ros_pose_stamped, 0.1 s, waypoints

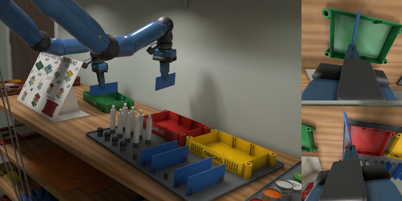R 705 -213 232, 14 3 -99, 19 -98 0, 3. L 698 232 103, 18 -5 -98, -19 -98 1, 3. Base. Camera -397 -1186 527, 70 66 -27, 70 -71 6
right_pose: {position: {x: 0.7048, y: -0.2130, z: 0.2322}, orientation: {x: -0.993, y: -0.096, z: -0.069, w: 0.006}}
right_gripper: {position: 0.0028}
left_pose: {position: {x: 0.6982, y: 0.2317, z: 0.1027}, orientation: {x: 0.991, y: -0.096, z: 0.092, w: 0.014}}
left_gripper: {position: 0.0028}
base: {forward: 0.0000, left: 0.0000, turn_left: 0.000}

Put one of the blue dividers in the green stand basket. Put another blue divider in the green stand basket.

right_pose: {position: {x: 0.7048, y: -0.2129, z: 0.2319}, orientation: {x: -0.993, y: -0.093, z: -0.069, w: 0.006}}
right_gripper: {position: 0.0000}
left_pose: {position: {x: 0.6988, y: 0.2316, z: 0.0993}, orientation: {x: 0.992, y: -0.096, z: 0.079, w: 0.010}}
left_gripper: {position: 0.0000}
